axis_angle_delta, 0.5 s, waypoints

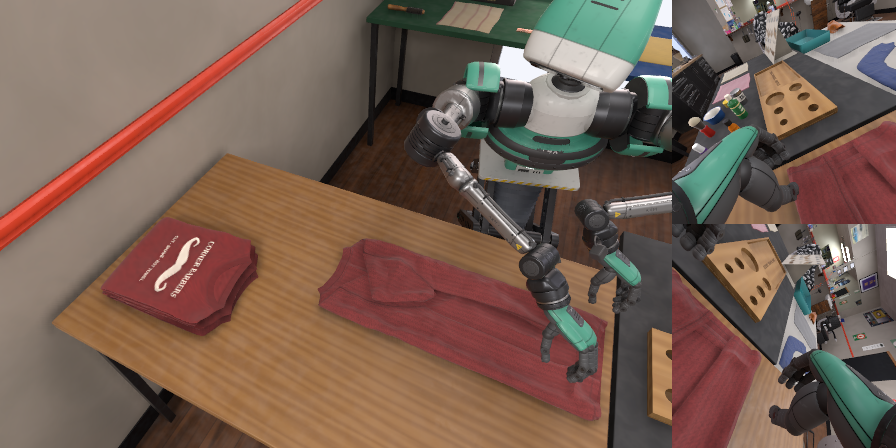R 657 5 928, 40 -9 -91, 37 93 7, 33, tips 15 23 124, 21 71 125, 4 71 125, -12 72 122, -28 74 109. L 469 136 898, 25 -5 -97, -22 -98 0, 34, tips 15 -22 125, 21 -71 125, 4 -72 125, -12 -72 121, -28 -74 109. Base. Camera 1102 -326 1746, -65 -17 -74, -22 97 -3

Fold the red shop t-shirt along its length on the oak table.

right position: 2.9 9.9 -6.6; rotation: -0.40 0.08 0.91 8.0; gripper: 3.3; thumb: 0.0 -0.1 0.0; index: 0.0 0.0 0.0; middle: 0.0 0.0 0.0; ring: 0.0 0.0 0.0; little: 0.0 0.0 0.0
left position: 0.5 1.1 -3.3; rotation: -0.93 0.24 -0.26 0.1; gripper: 3.4; thumb: 0.0 0.0 0.0; index: 0.0 0.0 0.0; middle: 0.0 -0.1 0.0; ring: 0.0 -0.1 0.0; little: 0.0 0.0 0.0
base: 0.0 0.0 0.0
